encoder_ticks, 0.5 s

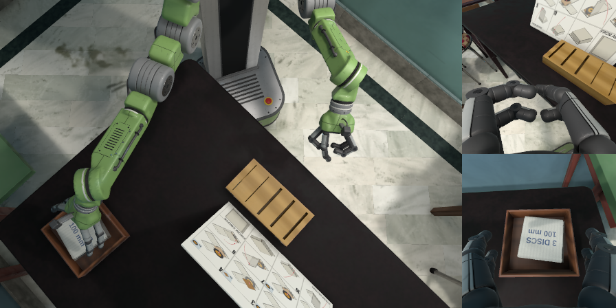R joints 42 24 63 18 7 -82 140, 549 -702 973, 25 -57 -78, -92 -40 0, 126, tips 19 -83 141, 18 82 142, -18 82 142, -18 -82 142. L joints -10 -38 88 65 33 -78 99, 594 61 983, 71 -30 -64, -39 -92 0, 0, tips 0 0 147, 18 -11 108, -18 -11 108, -18 11 108. Torso joints 675. Base. Camera 669 -282 1951, -18 7 -98, 33 95 1
2521,2316,2762,2252,2130,1115,3635,126,19,-83,141,18,82,142,-18,82,142,-18,-82,142,1934,1617,3045,2792,2423,1161,3177,0,0,0,147,18,-11,108,-18,-11,108,-18,11,108,675,0,0,2048

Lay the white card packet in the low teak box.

2497,2214,2924,2286,2175,985,3681,126,19,-88,138,18,88,137,-18,88,138,-18,-88,138,1933,1619,3044,2791,2422,1161,3177,0,0,0,147,18,-11,108,-18,-12,109,-18,11,109,675,0,0,2048
